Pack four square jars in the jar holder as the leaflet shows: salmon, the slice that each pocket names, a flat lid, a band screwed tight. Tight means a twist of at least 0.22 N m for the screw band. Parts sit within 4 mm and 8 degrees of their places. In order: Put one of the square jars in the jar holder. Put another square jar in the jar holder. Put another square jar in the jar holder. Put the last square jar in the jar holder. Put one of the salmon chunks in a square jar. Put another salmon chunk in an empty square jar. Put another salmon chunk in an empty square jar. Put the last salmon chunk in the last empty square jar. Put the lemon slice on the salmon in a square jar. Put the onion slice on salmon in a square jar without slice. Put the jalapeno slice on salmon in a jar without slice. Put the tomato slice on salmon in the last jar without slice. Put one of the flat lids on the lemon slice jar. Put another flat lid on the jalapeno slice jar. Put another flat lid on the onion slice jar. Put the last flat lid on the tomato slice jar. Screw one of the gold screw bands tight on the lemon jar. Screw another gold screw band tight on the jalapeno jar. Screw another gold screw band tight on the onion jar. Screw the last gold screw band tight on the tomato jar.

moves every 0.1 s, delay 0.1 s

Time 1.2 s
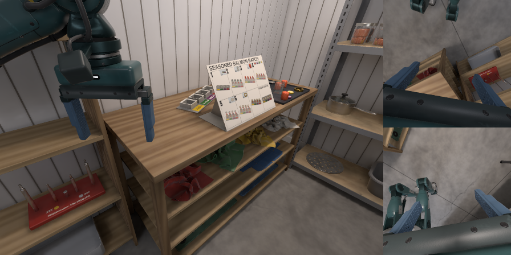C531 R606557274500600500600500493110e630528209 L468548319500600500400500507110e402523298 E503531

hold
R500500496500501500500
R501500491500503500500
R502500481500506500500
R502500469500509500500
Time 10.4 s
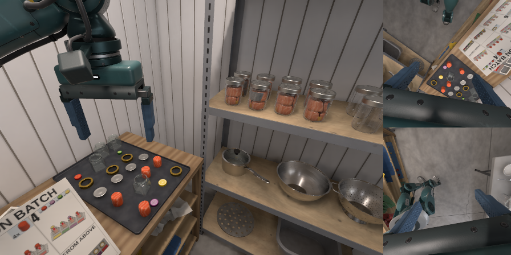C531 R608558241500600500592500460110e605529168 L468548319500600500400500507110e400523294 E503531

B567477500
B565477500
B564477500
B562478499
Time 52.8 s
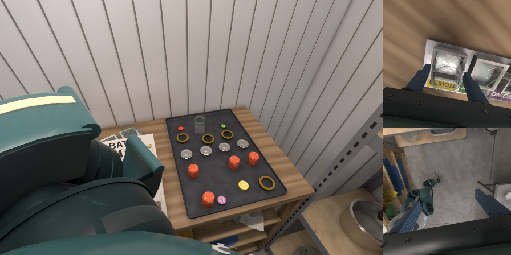C543 R583554159500600500533500406110e531525113 L371646367500600500582500558067e398564302 E550542

L503459501
L517466507501502500500
L533478513502504501507
L543490517502506501500
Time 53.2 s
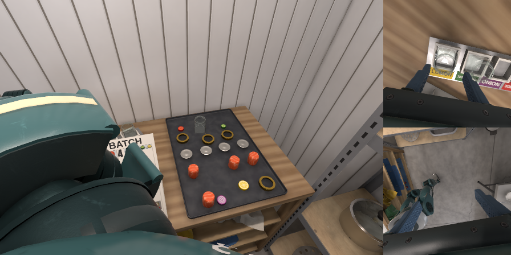C543 R583554159500600500533500406110e531525113 L374631368500600501582500557067e394556298 E550542

L547497519502507501500e502499508
L548500519502506501500e504503513
L548500519502506501500e505501516
L549500519502507501500e506498518
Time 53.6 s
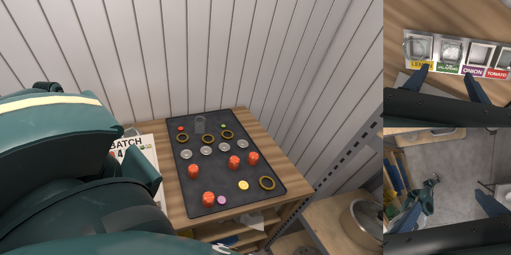C543 R583554159500600500533500406110e531525113 L395629376498600504587500549074e395555301 E550542

L549500519502507501500e507497519
L548500519503506501500e509498522
L548500519503506500500e511497524
L549500519502507500500e514496528
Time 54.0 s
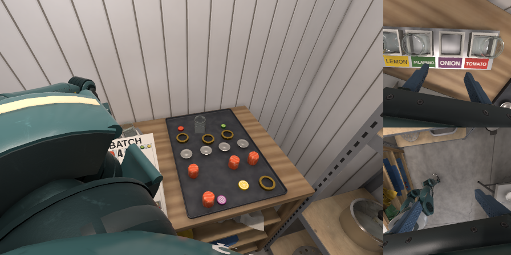C543 R583553159500600500533500406110e531525113 L416629384496600508592500540074e398554310 E550542

L548500519502507501500e516495529
L549499519503506501500e519493531
L548499519503506501500e522488532
L547499520503507500500e526481535
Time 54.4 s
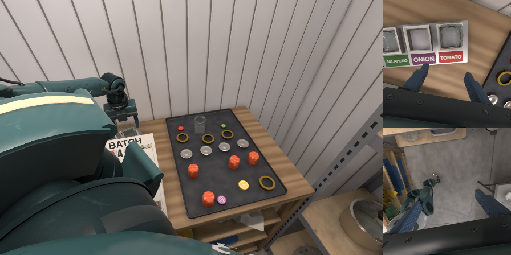C543 R583553159500600500533500406110e531525113 L439629392496599512595500531074e406551323 E550542

L548499520503507500500
L549500518502506500500
L549499519503506500500
L548500519503507501500
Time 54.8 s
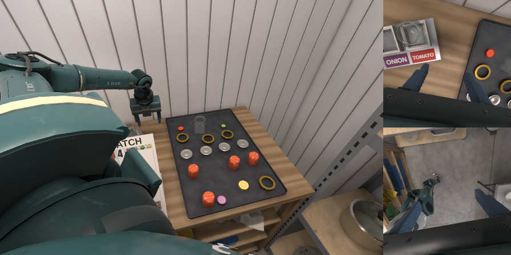C543 R583554159500600500533500406110e531525113 L460629400497599516598500521074e419545337 E550542

L549499519503507501500
L549499519503506500500
L549500519503506500500
L549500519502507500500
